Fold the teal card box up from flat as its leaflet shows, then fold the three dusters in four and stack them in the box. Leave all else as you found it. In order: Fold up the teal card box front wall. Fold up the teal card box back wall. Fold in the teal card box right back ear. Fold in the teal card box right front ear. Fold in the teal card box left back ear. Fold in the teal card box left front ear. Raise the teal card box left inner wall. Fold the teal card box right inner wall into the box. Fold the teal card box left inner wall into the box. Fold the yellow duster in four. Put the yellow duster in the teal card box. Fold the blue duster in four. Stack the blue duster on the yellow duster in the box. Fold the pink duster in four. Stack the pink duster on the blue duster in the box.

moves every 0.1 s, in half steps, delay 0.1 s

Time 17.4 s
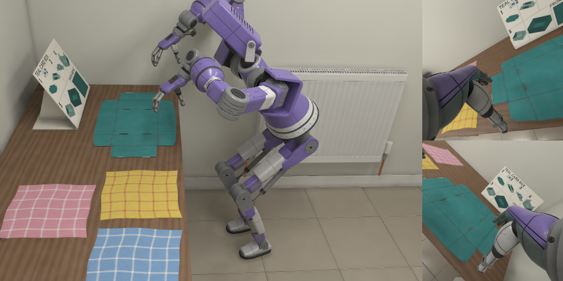C532 R464703745500600500407500464096t515488623i521606624m504606625r487607622e541639804 L474711653500600500593500536096t515512623i521394624m504394625r487393622e534676597

hold
B502502494
B507508480
B514516462
B520523448
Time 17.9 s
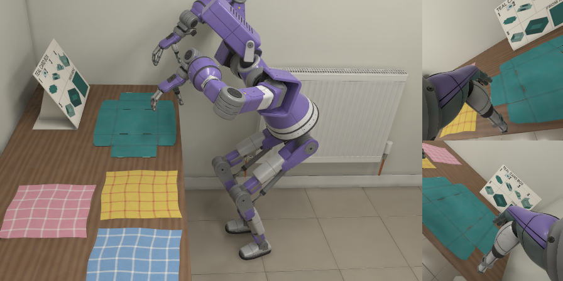C532 R465703747500600500406500467096t515488623i521606624m504606625r487607622e543639804 L471711655500600500594500533096t515512623i521394624m504394625r487393622e531676596

B525527438
B525527436
B522523443
B517518455
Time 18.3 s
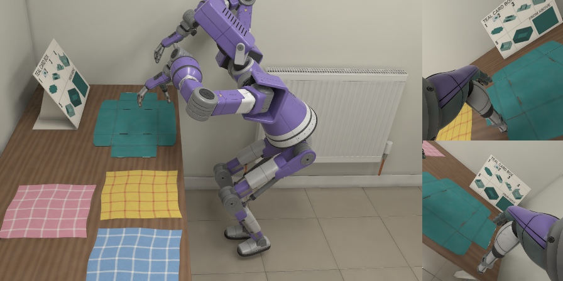C532 R467703754500600500401500486096t515488623i521606624m504606625r487607622e556639795 L456711663500600500599500514096t515512623i521394624m504394625r487393622e501676594

B509511474
hold
hold
hold
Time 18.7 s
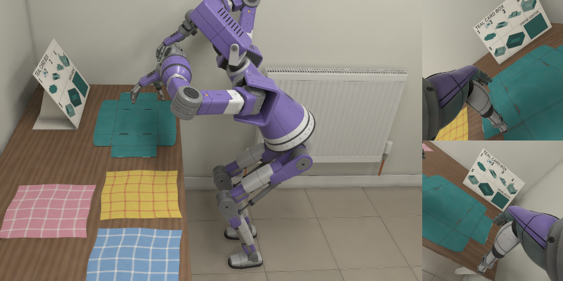C532 R469703756500600500400500491096t515488623i521606624m504606625r487607622e559639792 L452711665500600500600500509096t515512623i521394624m504394625r487393622e494676595

hold
hold
hold
hold
hold
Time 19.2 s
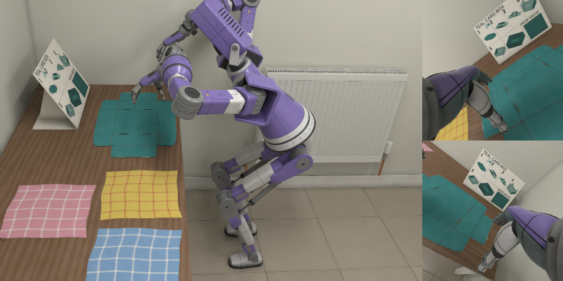C532 R469703756500600500400500491096t515488623i521606624m504606625r487607622e558639792 L453711665500600500600500509096t515512623i521394624m504394625r487393622e495676595

Li499500500m500505500r500501500
Li497500500m500529496r500518501
Li496500500m501553477r501548490
Li496500500m502551460r502562461
Li497500500m502529456r502542450
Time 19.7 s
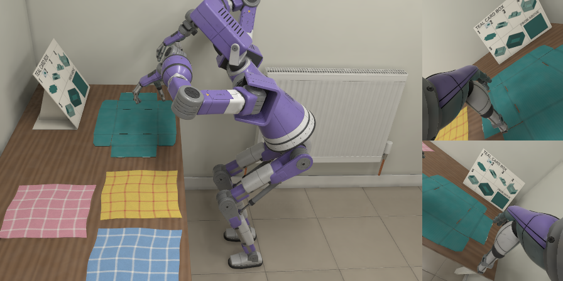C532 R469703756500600500400500491096t515488623i521606624m504606625r487607622e558639792 L453711665500600500600500509081t515512623i518395624m505438611r488431617e495676595

Lm501510473r502516463
Lr501502482
Lm500501497r500500492
Lt500498501i500502501
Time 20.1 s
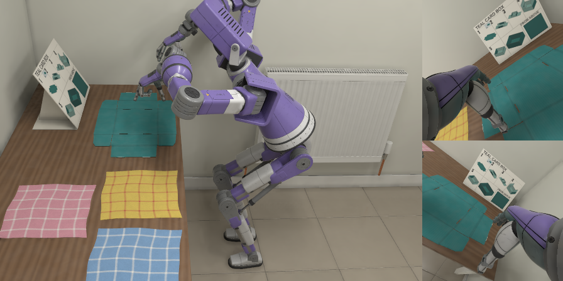C532 R469703756500600500400500491096t515488623i521606624m504606625r487607622e558639792 L453711665500600500600500509071t515512623i515396624m506457575r490460569e495676595

R494502498500494500500 L503506502t500493501i500507501
R486506495500486500500e478526529 L508512506t500488501i500512501
R480512490500476500500e464548545 L513518510t500486501i500513497
R474518488500468500500 L516524515i500511491
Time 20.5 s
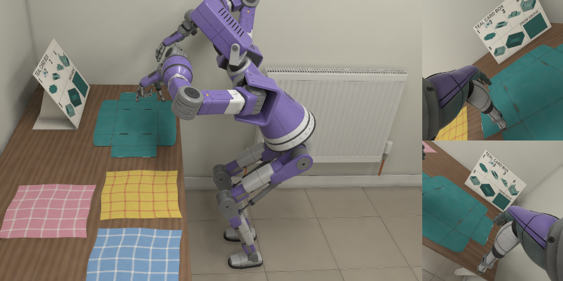C532 R467704755500600500401500484096t515488623i521606624m504606625r487607622e554644797 L454712666500600500600500509058t515504624i515407625m506457574r490460566e494677595

R471520486500464500500 L519528514i500512484
R470520483500464500500 L518528513t500499497i501511486
R470522480500464500500 L518526513t500495493i501510492
R470526480499464502500 L518526516t500490485i500503498
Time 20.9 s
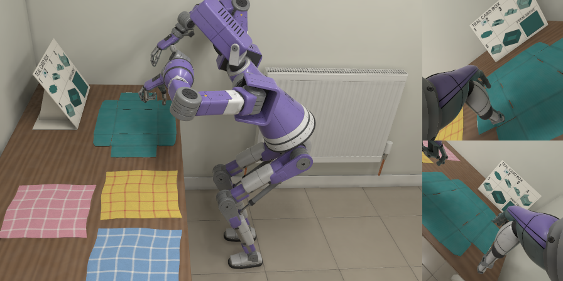C532 R461708752500600500409500459096t515488623i521606624m504606625r487607622e543653804 L457718669500600500600500510040t516495624i516423609m506457574r490460566e492679597

R472528481499466502500 L519526514t500490484i500503499
R473528480500466500500 L519526514t500491489
R472528477500464500500 L518526513t499501502i500503499
R471530476499464502500 L519528514t500496502i501507498m500500498r500500498
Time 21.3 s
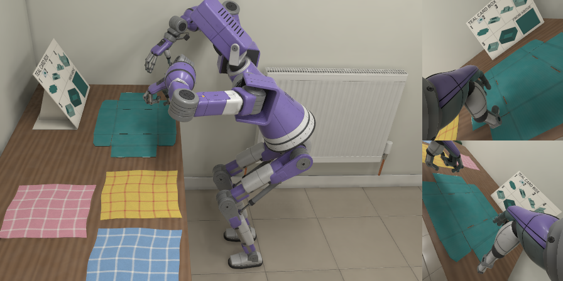C532 R455714748500600501422501437096t515488623i521606624m504606625r487607622e532660806 L461723672500600500600500509026t516482608i517427607m506457574r490460566e490681599

R471532476499464502500 L519528514t501498497i500499500m500499500r500500499
R474532475500466500500 L518526513t501499495i500498501m500500501e492508511
R472532474500464500500 L519528514t500501497m500500501r500500501e491506516
R472534474500464500500 L518526516t500498499
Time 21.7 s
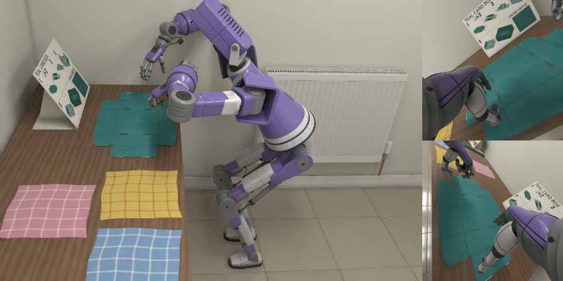C532 R449720743500600501441501419096t515488623i521606624m504606625r487607622e520662803 L465729675500600500600500509024t516481607i517428607m506456575r490460565e488683602

R472536474499464502500 L519526514t500494499i500505498m500500498r500500499
R473536472499466502500 L518526513t500499500i499499500m500500499r500501500
R473538470497466500500 L518526513t500500501m500500501
R473542470500464500500 L519528514t500501501m500500501r500500501
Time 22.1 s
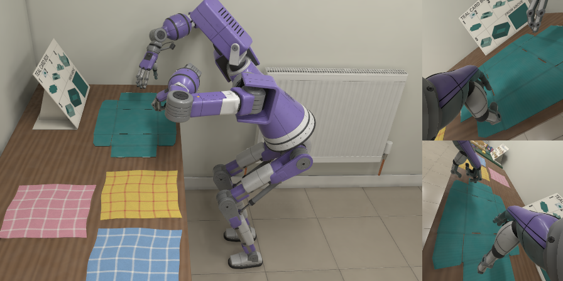C532 R444727738500600500461500408096t515488623i521606624m504606625r487607622e511664800 L469734678500600500600500509020t516478606i517430607m506456573r490460565e486686605

R472546467500464500500 L518528516i500499500
R474548465500464500500 L519528514
R475550464499466502500 L519526514e490498523
R475550464499466502500e442542461 L519524514e490482523
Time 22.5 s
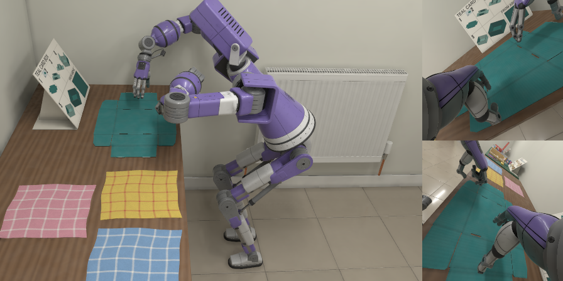C532 R437738730501600500490500401096t515488623i521606624m504606625r487607622e494670790 L473741681500600500600500510022t516479607i517427608m506456574r490460566e484689610

R478542469500472500500e454548468 L514520511e494486518
R485532476500478500500e468542479 L511516508
R492518487
hold
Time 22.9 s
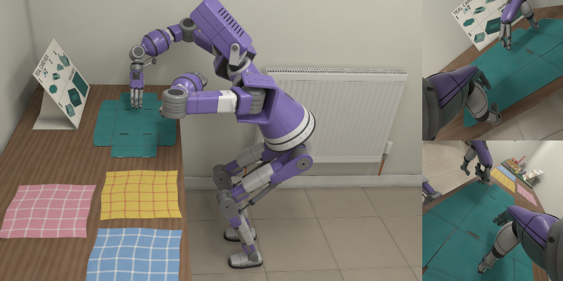C532 R434746723501600500509500400096t515488623i521606624m504606625r487607622e487678785 L476745683500600500600500509022t516479607i517427607m506456574r490460566e482687613

L500500500
hold
R500500500 L500502500
R500504500 L500506500500500503500
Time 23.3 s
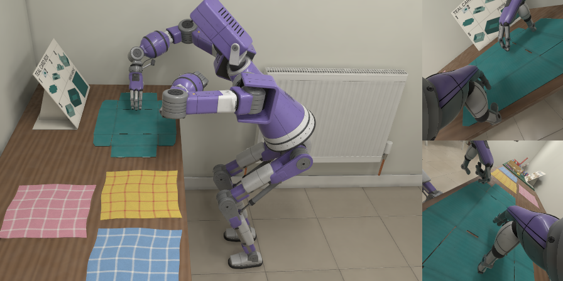C532 R433746723500600500509500400096t515488623i521606624m504606625r487607622e487678785 L476745683500600500600500509022t516479607i517427607m506456574r490460566e482688613

R500506500 L500512500499500504500
R500512500500498500500 L500522500498500509500
R500514500 L500528500499500512500
R500516500 L500532500499500512500
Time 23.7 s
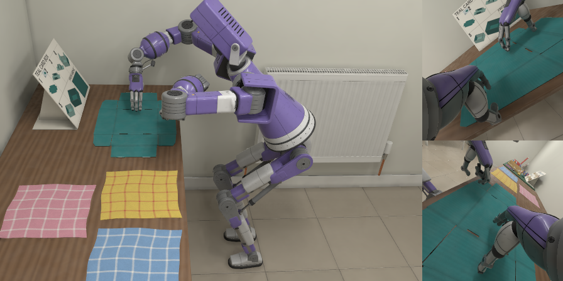C532 R433748723500600500510500400096t515488623i521606624m504606625r487607622e486679785 L476749683494600499599506509022t516479607i517427607m506456574r490460566e482690615

R500516500 L500530500499500512500
R500514500 L502526501500500510500
R500510500 L500518500500500510500
L500510500
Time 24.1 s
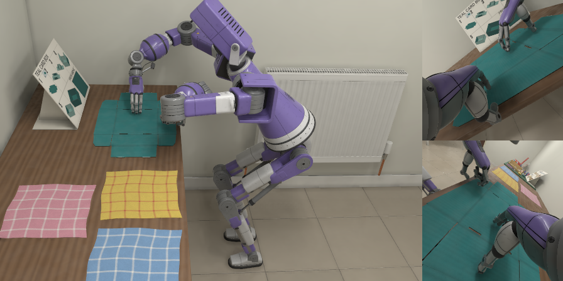C532 R433751723500600500510500400096t515488623i521606624m504606625r487607622e486680784 L476754684488599499599512509022t516479607i517427607m506456574r490460566e481694617

hold
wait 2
R500502500
R500506500
R500510500
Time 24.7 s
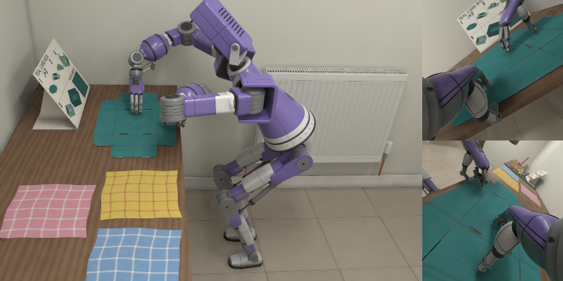C532 R433751723500600500510500400096t515488623i521606624m504606625r487607622e486680784 L475755683486599499599514509022t516479607i517427607m506456574r490460566e481695618

R500510500
R500510500
R499510502502500501500
hold
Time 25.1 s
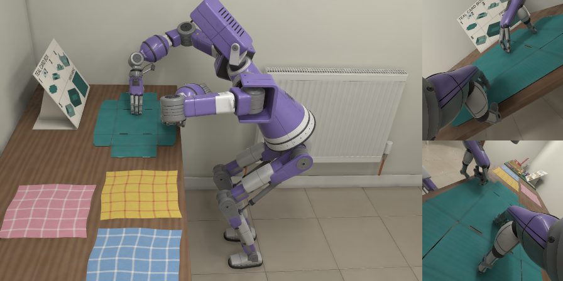C532 R433753723500600499510499400096t515488623i521606624m504606625r487607622e486681784 L476754684486599499599514509022t516479607i517427607m506456574r490460566e481695618

L498502499
R500510500
Rm499500501
L500500500
hold
Rm498500501
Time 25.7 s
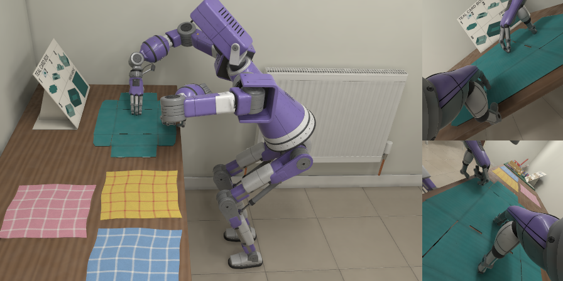C532 R433753723499600498510498401096t515488623i521606624m505606625r487607622e486681785 L476755683486599499599514509022t516479607i517427607m506456574r490460566e481695618

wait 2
L498502499
Rm498501501 L498506499
L500510500
L499508502
Rm498501501 L497506500
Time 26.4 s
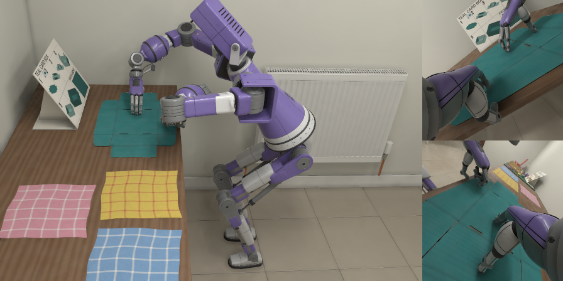C532 R433753723499600498510498401096t515488623i521606624m504606625r487607622e486681785 L476756683486599499599514509022t516479607i517427607m506456574r490460566e481696618

L498504499
L498504499
hold
L496504499
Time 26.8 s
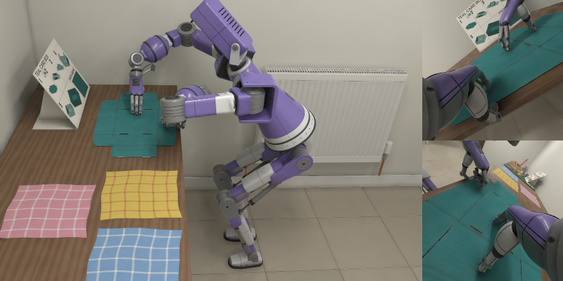C532 R433753723499600498510498401096t515488623i521606624m504606625r487607622e486681785 L476757683486599499599514509022t516479607i517427607m506456574r490460566e481696618

L493504500
Rm497502501
L493502500t501500500
L491502498
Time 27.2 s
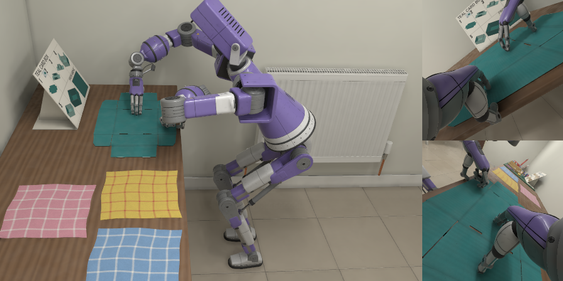C532 R433753723499600498510498401096t515488623i521606624m504606626r487607622e486681785 L475757683486599499599514509022t516479606i517427607m506456574r490460566e481696617

Rm498501500 L491502498500500500500
L491502498
Rm500499500 L491502498
L491502498
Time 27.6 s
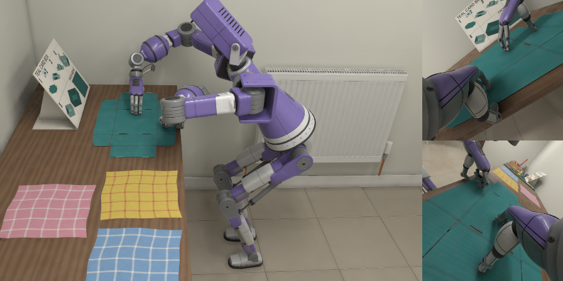C532 R433753723499600498510498401096t515488623i521606624m502609625r487607622e486681785 L474757683486599499599514509023t517480607i517427607m506456574r490460566e481696616

Rm501497501 L491502498
R502510501m502497501 L491502498
Rm502496501 L493502500
Rm503496501 Lt500498499
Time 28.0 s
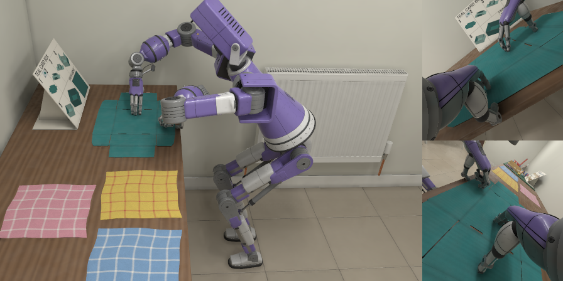C532 R433753723499600498510499400096t515488623i521606624m502609625r487607622e486681785 L473757683487599499599513509023t517480607i517427607m506456574r490460566e481696616

R502512501m503495501
hold
Rm503495502
L494500501
Rm504494502 L494496501t501497499
L494494501
Rt500501500m504493502 L494492501t501497499
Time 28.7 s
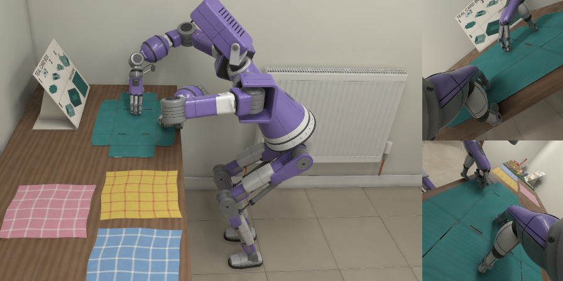C532 R433753723499600498509498400096t515487623i521606624m503608625r487607622e486681785 L473756683487599499599514509023t516480607i517427607m506456574r490460566e481696616

L494492501
L493490500t501496499
Rm503493502 L493490500
L494490501
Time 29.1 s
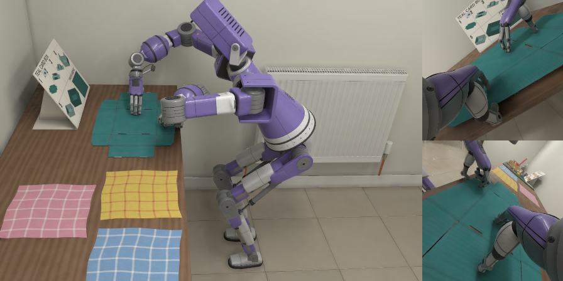C532 R433753723499600498509498400096t515488623i521606624m504607625r487607622e486681785 L473755683486599499599514509023t517480607i517427607m506456574r490460566e481695616

hold
Rm503493501
L497500500t499500500
Lt499502500
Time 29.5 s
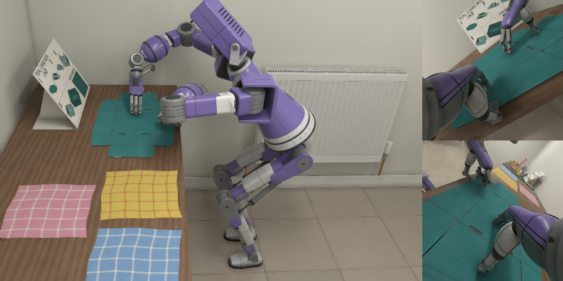C532 R433753723499600498509498400096t515488623i521606624m504607625r487607622e486681785 L472754683486599499599514509020t517477606i517427607m506456574r490460566e481694616

Lt499502501
Rm502493502
hold
hold
Rm502492502
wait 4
Rt500501500m501492502
Rt500502500
Rt500503500
Rt500500501
Rt500498500
hold
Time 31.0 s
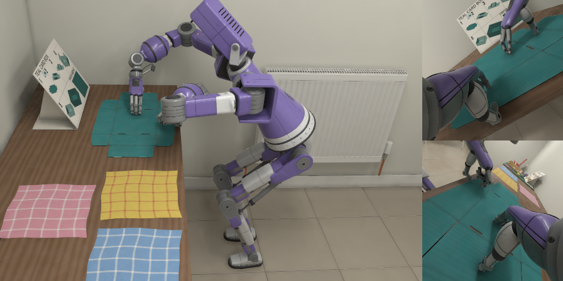C532 R433753723499600498509498400096t515488623i521606624m504606625r487607622e486681785 L472754683486599499599514509022t516478607i517427607m506456574r490460566e481694615

hold
Rt500499500
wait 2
R504516505504500498500
R504520505501500498500
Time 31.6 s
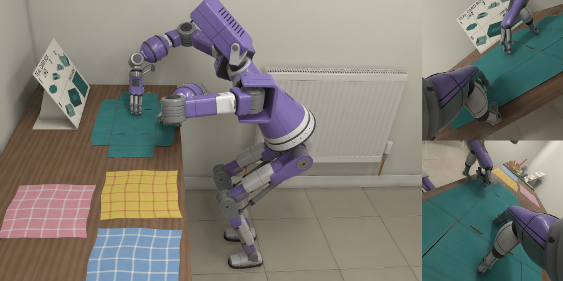C532 R433753723499600497509498400096t515487623i521606624m504606625r487607622e486682785 L472754683486599499599514509022t516478607i517427607m506456574r490460566e481694615

R502522504
R502522504
hold
R502524507
hold
R502522507t500502501m500494502
hold
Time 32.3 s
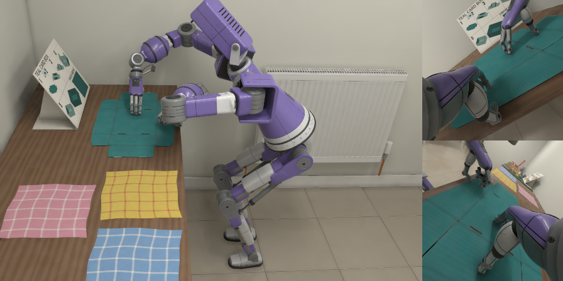C532 R433753723498600496509496400096t515487623i521606624m505606625r487607622e486682785 L472754683486599499599514509022t516478607i517427607m506456574r490460566e481694615

Rt500503501
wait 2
L500500510499500502500
Rt500503501 L502500521498500506500
L504500535500500510500
L502500544499500512500e486508565
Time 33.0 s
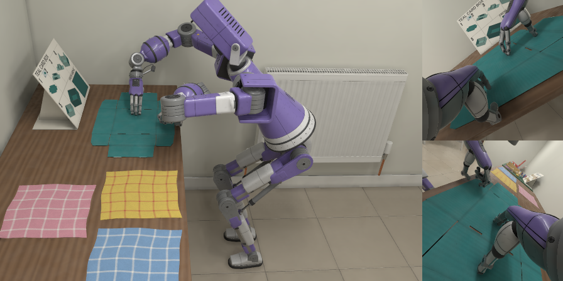C532 R433753723498600496509496400096t515487623i521606624m504606625r487607622e486682785 L472754685484599498598516509022t516478607i517427607m506456574r490460566e481695618

Rm500494501 L501504548498500509500e486506565
Rt500503501 L500506547e493510560
L498510539500500503500e495510544
Rm500494502 L497508528
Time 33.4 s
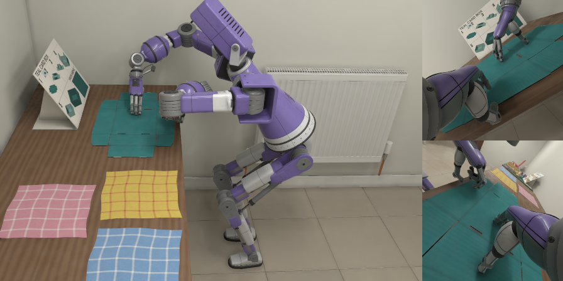C532 R433753723499600496509497400096t515487623i521606624m504606625r487607622e486682785 L473754694478598498597522509022t516478607i517427607m506456574r490460566e478697631

Rt500504501 L499508514
hold
hold
Rt501504501 L497500500
